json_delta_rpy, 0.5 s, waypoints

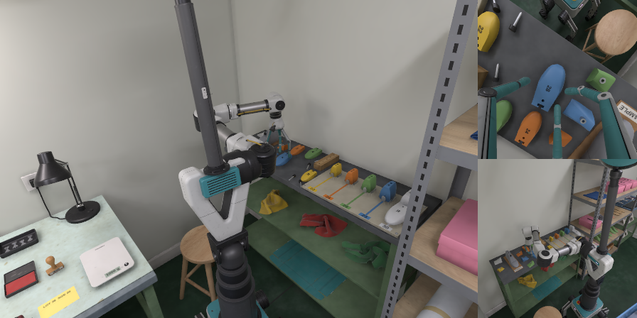R 399 -518 34, -8 -2 -100, 97 22 -8, 68, tips 0 -72 200, 21 12 199, -21 12 199. Base. Camera -764 304 813, 78 -39 -49, -49 -87 -9

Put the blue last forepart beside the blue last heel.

{"arm": {"position": {"x": -0.4, "y": 1.3, "z": -29.4}, "rotation": {"roll": 0.0, "pitch": -0.6, "yaw": 0.5}, "thumb": {"thumb_x": 0.0, "thumb_y": 0.2, "thumb_z": 0.0}, "index": {"index_x": 0.8, "index_y": 0.5, "index_z": 0.3}, "middle": {"middle_x": 0.0, "middle_y": 0.5, "middle_z": 0.6}}, "base": {"forward": 0.0, "left": -0.1, "turn_left": 0.0}}
